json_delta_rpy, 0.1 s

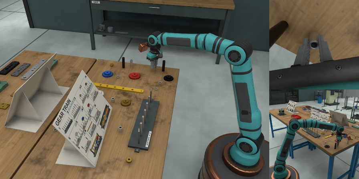R 794 -207 889, 0 0 -100, 49 87 0, 19. Base. Camera 313 1238 1818, 32 -73 -60, -92 -40 0

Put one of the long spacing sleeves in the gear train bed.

{"arm": {"position": {"x": -4.6, "y": 19.6, "z": 12.7}, "grip": 0.08}}
